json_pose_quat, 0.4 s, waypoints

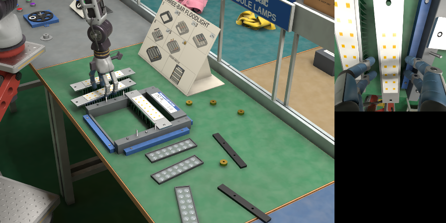R 303 -415 50, 0 1 -100, -46 -89 -1, 67, tips 18 -41 147, 18 41 147, -18 41 146, -18 -41 146. Base. Camera -1200 -1354 1128, 76 34 -56, 41 -91 0
{"arm": {"position": [0.303, -0.415, 0.050], "rotation": [0.003, -0.971, 0.238, 0.000], "gripper": 0.067, "thumb": [0.018, -0.041, 0.147], "index": [0.018, 0.041, 0.147], "middle": [-0.018, 0.041, 0.146], "ring": [-0.018, -0.041, 0.146]}, "base": [0.000, 0.000, 0.000]}

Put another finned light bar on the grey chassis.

{"arm": {"position": [0.302, -0.414, 0.039], "gripper": 0.066, "thumb": [0.018, -0.040, 0.147], "index": [0.018, 0.040, 0.147], "middle": [-0.018, 0.040, 0.146]}}
